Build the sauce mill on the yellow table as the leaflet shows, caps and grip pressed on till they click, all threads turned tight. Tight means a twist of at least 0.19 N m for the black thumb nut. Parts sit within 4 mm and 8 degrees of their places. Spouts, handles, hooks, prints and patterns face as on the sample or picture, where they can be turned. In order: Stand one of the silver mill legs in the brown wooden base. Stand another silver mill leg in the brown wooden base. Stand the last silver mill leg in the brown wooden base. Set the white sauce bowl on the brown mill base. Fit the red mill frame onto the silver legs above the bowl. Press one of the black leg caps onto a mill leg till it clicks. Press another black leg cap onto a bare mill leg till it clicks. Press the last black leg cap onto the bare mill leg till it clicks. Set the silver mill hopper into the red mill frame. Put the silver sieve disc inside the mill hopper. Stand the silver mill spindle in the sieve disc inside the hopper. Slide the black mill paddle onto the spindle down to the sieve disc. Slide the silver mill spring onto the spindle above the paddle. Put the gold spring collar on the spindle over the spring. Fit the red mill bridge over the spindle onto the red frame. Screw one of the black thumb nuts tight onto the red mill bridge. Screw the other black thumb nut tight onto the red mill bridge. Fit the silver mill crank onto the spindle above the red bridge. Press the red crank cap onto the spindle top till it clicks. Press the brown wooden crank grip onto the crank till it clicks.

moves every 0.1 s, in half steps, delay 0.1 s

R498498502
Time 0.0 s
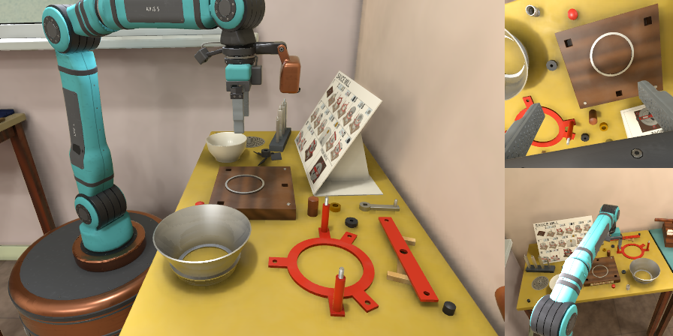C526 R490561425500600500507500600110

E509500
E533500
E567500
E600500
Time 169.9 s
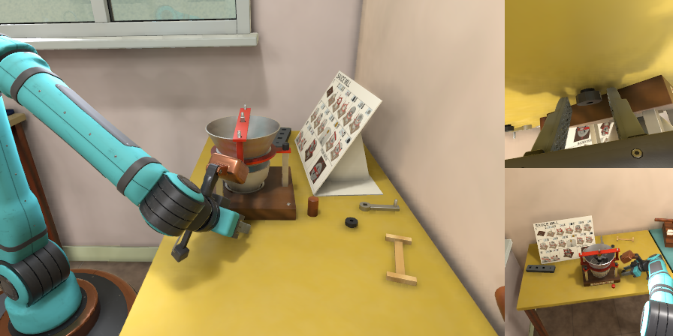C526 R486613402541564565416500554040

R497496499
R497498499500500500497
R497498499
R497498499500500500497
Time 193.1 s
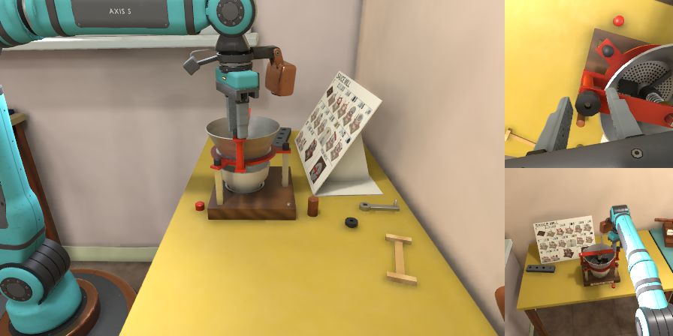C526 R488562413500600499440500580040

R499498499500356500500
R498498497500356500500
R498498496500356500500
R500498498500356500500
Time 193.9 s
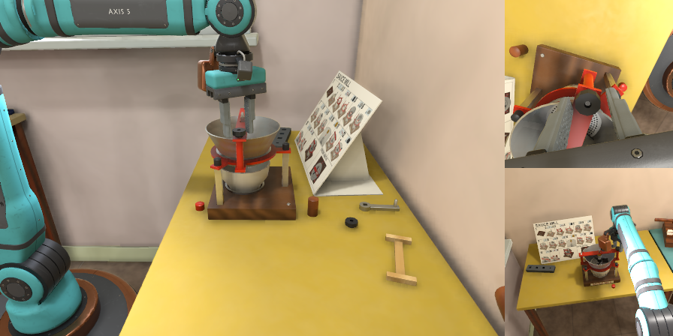C526 R488562413500600500429500429040

R500496500500388500500
R498498501500432500497
hold
R497498499500490500497
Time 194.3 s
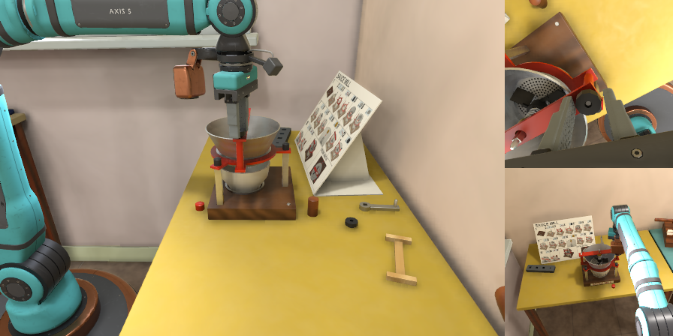C526 R488562413500600500470500404034

hold
R498496499500500500497
hold
R496496499500500500497
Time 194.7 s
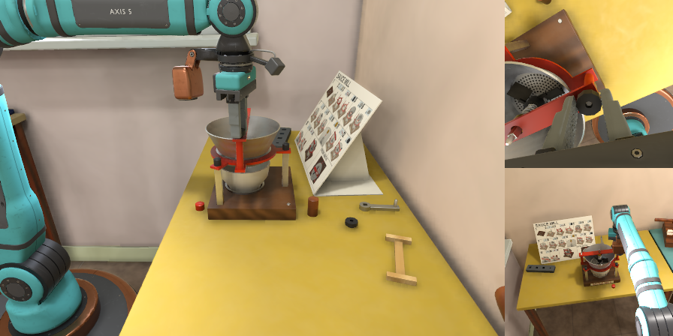C526 R488562413500600500472500404028

hold
hold
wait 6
R495496497500544500500
R495496497500590500500
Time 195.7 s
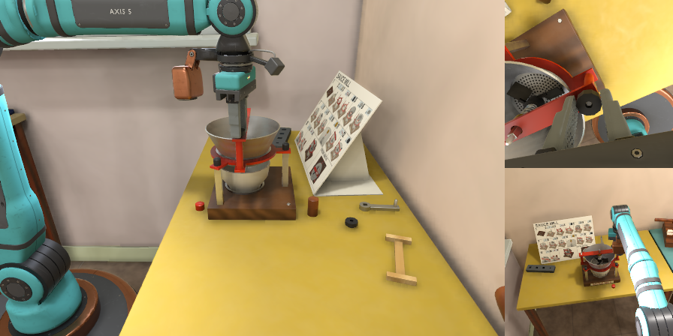C526 R488562413500600500467500405028

R495496498500626500500
R495496498500640500500
R496496498500644500500
R496496499500644500500
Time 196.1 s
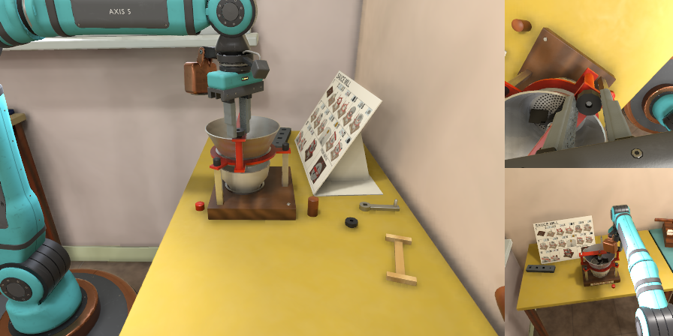C526 R488562413500600500419500442028

R496496500500644500500
R496496501500644500500
R496496500500644500500
R496496500500644500500
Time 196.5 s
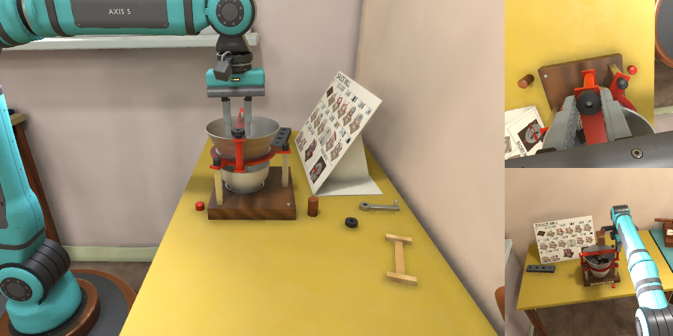C526 R488562413500600500404500528028

R496496501500644500500
R496496502500644500500
R496496501500644500500
R496496502500644500500
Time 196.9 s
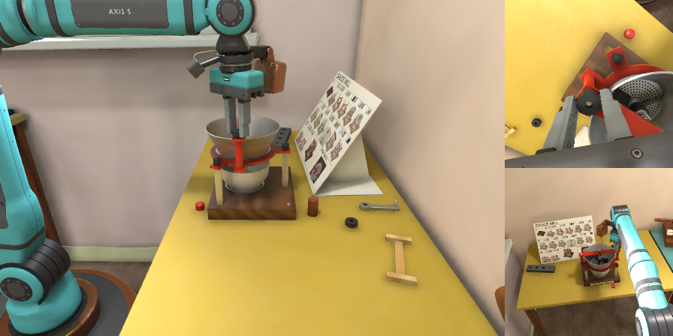C526 R488562413500600500445500583028

R497496501500644500500
R498496501500644500500
R498496502500644500500
R498496500500644500500
